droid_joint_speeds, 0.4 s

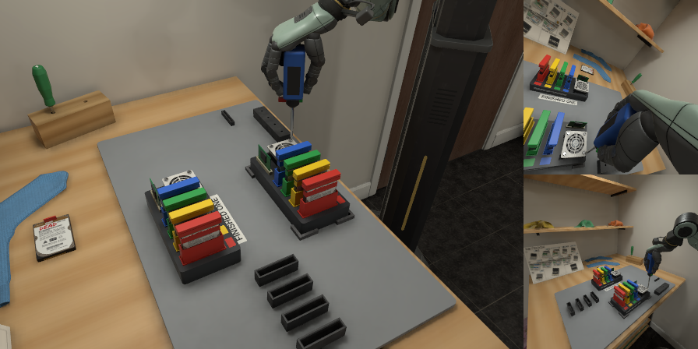R joints -88 -16 139 -37 -105 57, 199 291 216, 0 2 -100, 96 27 1, 35, tips 20 27 148, 30 81 150, 6 81 150, -14 52 68. Torso joints 828. Base. Camera 13 1063 649, 24 -72 -65, -95 -31 0

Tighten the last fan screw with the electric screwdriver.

[0.00, 0.03, 0.05, -0.02, -0.07, -0.05, 0.83, 0.000, 0.000, 0.000, 0.000, 0.000, 0.000, 0.000, 0.000, 0.000, 0.000, 0.000, 0.000, 0.000, 0.000, 0.000, 0.000]
